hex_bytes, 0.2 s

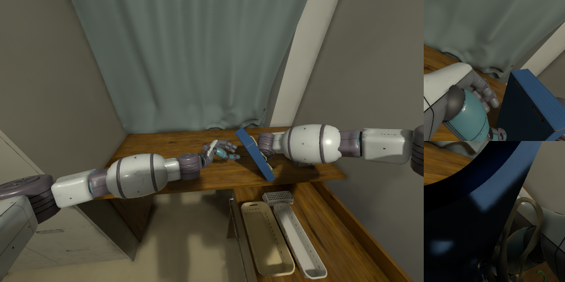R 313 606 622, 1 100 1, 66 -1 75, 0, tips 22 56 152, 23 82 156, 9 54 85. L 110 442 526, 93 34 14, 14 1 -99, 41, tips 21 -27 153, 30 -88 154, 6 -89 154. Base. Head 0 36. Camera 750, 0 58 81, 100 0 0

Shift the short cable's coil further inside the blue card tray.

800800800800800800FFF8008008008008008008008008008987EF837800800800A91800800800800800800800800800800800800800800
